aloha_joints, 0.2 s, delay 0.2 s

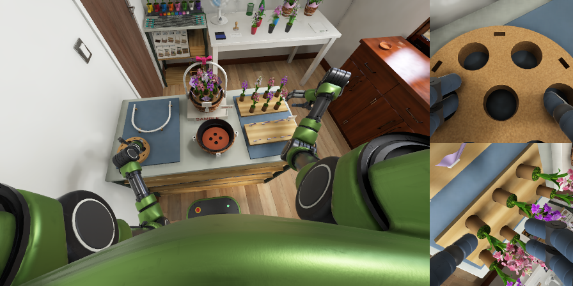R joints 37 34 84 0 -106 -94, 612 -512 183, 48 44 -76, 32 72 62, 46, tips 0 -32 145, 12 31 147, -12 31 147. L joints 24 -11 113 20 -55 100, 493 427 39, 32 54 -78, 81 -58 -7, 78, tips 0 49 146, 12 -47 147, -12 -47 147. Torso joints 658. Base. Camera 96 -9 804, 45 -6 -89, -13 -99 0
[0.424, -0.188, 1.967, 0.348, -0.968, 1.743, 0.62, 0.000, 0.049, 0.146, 0.012, -0.047, 0.147, -0.012, -0.047, 0.147, 0.649, 0.589, 1.474, -0.001, -1.857, -1.640, 0.36, 0.000, -0.032, 0.145, 0.012, 0.031, 0.147, -0.012, 0.031, 0.147, 0.658, 0.000, 0.000, 0.000]

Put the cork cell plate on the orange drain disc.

[0.426, -0.186, 1.979, 0.346, -0.982, 1.747, 0.08, 0.000, 0.010, 0.137, 0.012, -0.018, 0.143, -0.012, -0.015, 0.142, 0.649, 0.589, 1.474, -0.001, -1.857, -1.640, 0.37, 0.000, -0.032, 0.146, 0.012, 0.031, 0.147, -0.012, 0.031, 0.147, 0.658, 0.000, 0.000, 0.000]
